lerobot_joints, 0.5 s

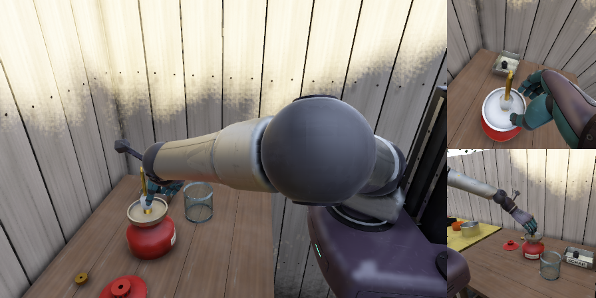R joints -54 63 -70 108 30 30 91, 548 -96 1007, 40 -7 -91, -17 -99 0, 44, tips 15 17 125, 21 76 126, 3 76 125, -12 76 122, -28 79 109. Torso joints 769. Base. Camera 312 483 1457, 8 -88 -46, -100 -9 1
{"j1.pos": -53.9, "j2.pos": 63.3, "j3.pos": -69.9, "j4.pos": 108.2, "j5.pos": 30.3, "j6.pos": 30.0, "j7.pos": 91.1, "grip.pos": 46, "thumb_x.pos": 14.8, "thumb_y.pos": 17.1, "thumb_z.pos": 124.5, "index_x.pos": 20.9, "index_y.pos": 76.3, "index_z.pos": 125.6, "middle_x.pos": 3.5, "middle_y.pos": 76.3, "middle_z.pos": 125.3, "ring_x.pos": -12.2, "ring_y.pos": 76.3, "ring_z.pos": 121.7, "little_x.pos": -27.6, "little_y.pos": 78.6, "little_z.pos": 109.3, "t1.pos": 768.8, "forward.pos": 0.0, "left.pos": 0.0, "turn_left.pos": 0.0}

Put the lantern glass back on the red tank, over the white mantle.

{"j1.pos": -44.4, "j2.pos": 57.4, "j3.pos": -70.0, "j4.pos": 111.4, "j5.pos": 25.2, "j6.pos": 35.0, "j7.pos": 81.0, "grip.pos": 95, "thumb_x.pos": 14.8, "thumb_y.pos": -10.9, "thumb_z.pos": 123.6, "index_x.pos": 20.9, "index_y.pos": 101.2, "index_z.pos": 125.6, "middle_x.pos": 3.7, "middle_y.pos": 104.4, "middle_z.pos": 125.3, "ring_x.pos": -12.2, "ring_y.pos": 101.7, "ring_z.pos": 122.7, "little_x.pos": -27.6, "little_y.pos": 101.0, "little_z.pos": 104.4, "t1.pos": 768.7, "forward.pos": 0.0, "left.pos": 0.0, "turn_left.pos": 0.0}
